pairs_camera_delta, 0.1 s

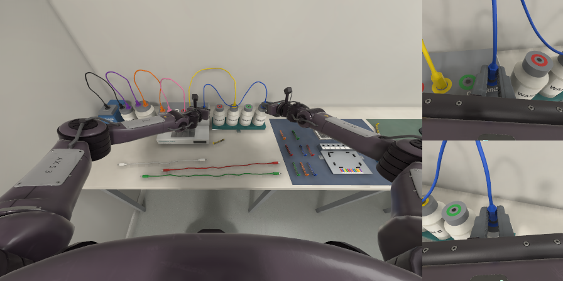R 304 -206 789, -31 -42 85, 94 -27 21, 14. L -41 -183 806, 24 -43 87, 97 20 -16, 14. Base. Head 0 52. Camera 675, 0 -61 -79

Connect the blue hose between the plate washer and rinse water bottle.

R: position x=+0 y=+9 z=+10 rotation rx=-1.3 ry=+0.2 rz=-0.3 grip=-7 | L: position x=+0 y=+6 z=+8 rotation rx=-1.3 ry=-0.2 rz=+0.2 grip=-6 | base forward=+0 left=+0 turn_left=+0.0
